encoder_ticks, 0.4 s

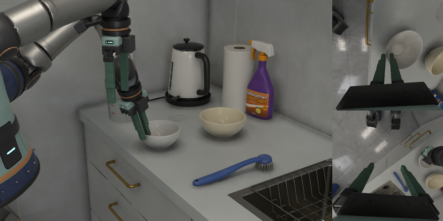R joints 133 -8 -104 57 -44 98 -117, 405 70 1072, 0 0 -100, 0 100 0, 80. L joints -40 133 35 124 94 -71 33, 395 299 862, 17 26 -95, 47 82 31, 12. Torso joints 227. Camera 769 -901 1425, -23 90 -36, 97 24 -1
3560,1960,863,2701,1548,3162,717,80,1595,3563,2444,3457,3113,1244,2420,12,227

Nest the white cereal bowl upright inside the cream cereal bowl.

3560,1960,864,2703,1548,3161,718,80,1603,3562,2447,3458,3121,1238,2416,0,227
